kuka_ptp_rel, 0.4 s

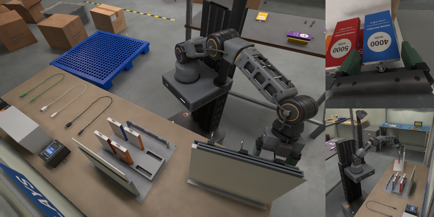R joints -81 49 50 -15 66 47, 206 632 218, 27 22 -94, -62 79 1, 86. Torso joints 521. Base. Camera 596 670 786, -29 -57 -77, -84 53 -7

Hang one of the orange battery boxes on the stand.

PTP_REL {A1 -0.80, A2 -2.73, A3 4.51, A4 -0.44, A5 -1.54, A6 1.35}
